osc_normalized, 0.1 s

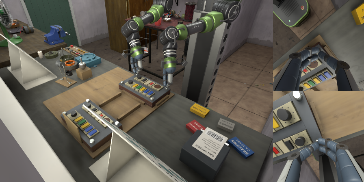R 554 -105 75, 0 -1 -100, -28 -96 1, 0, tips 0 -6 143, 12 7 145, -12 6 145. L 552 113 75, 0 -1 -100, 68 73 -1, 0, tips 0 8 144, 12 -7 146, -12 -7 145. Base. Camera 1167 508 558, -57 -58 -59, -70 72 -3

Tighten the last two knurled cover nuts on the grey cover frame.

[-0.001, -0.004, -0.006, 0.001, -0.005, 0.318, 0.93, 0.000, 0.000, 0.000, 0.000, 0.000, 0.000, 0.000, 0.000, 0.000, 0.001, 0.004, -0.003, 0.004, -0.001, 0.327, 0.93, 0.000, 0.000, 0.000, 0.000, 0.000, 0.000, 0.000, 0.000, 0.000, 0.000, 0.000, 0.000]
